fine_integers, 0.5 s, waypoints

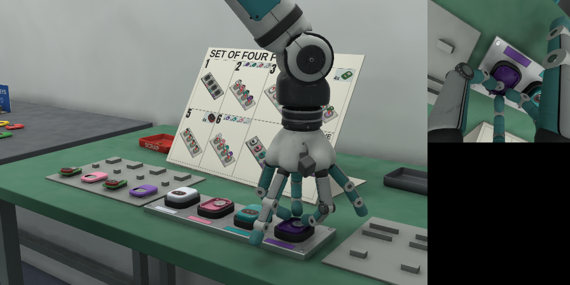R 336 -560 830, 0 0 -100, 62 79 0, 22, tips 0 -18 132, 106 -34 135, 11 16 133, -11 16 133, -102 -33 138. Base. Camera -388 -700 1138, 90 35 -24, 36 -93 -1
33641,-56020,82978,10264,29647,24,2195,0,-1802,13215,10595,-3404,13545,1121,1571,13338,-1087,1631,13295,-10176,-3316,13794,0,0,0

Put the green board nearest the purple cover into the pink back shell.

33576,-55996,83969,10263,29649,19,2134,0,-1790,13215,11193,-3620,12959,1102,1545,13314,-1134,1594,13275,-11226,-3665,12969,-19,3,0
